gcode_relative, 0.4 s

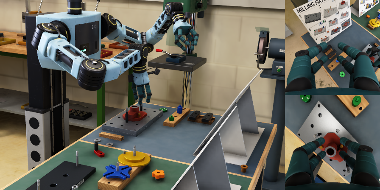R 367 41 112, 2 21 -98, 69 -71 -14, 33, tips 19 -25 131, 19 24 131, -19 25 131, -19 -25 131. L 510 235 331, 56 -49 -67, -66 -75 0, 22, tips 19 19 131, 19 -19 131, -19 -19 131, -19 20 132. Base. Camera 1067 -1564 655, -38 88 -29, 91 41 3

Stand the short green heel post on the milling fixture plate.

T1 G91 G1 X64.7 Y25.8 Z-4.1 A12.0 B-12.3 C14.6 S33.8
T2 G91 G1 X0.0 Y0.0 Z0.0 A0.0 B0.0 C0.0 S22.3
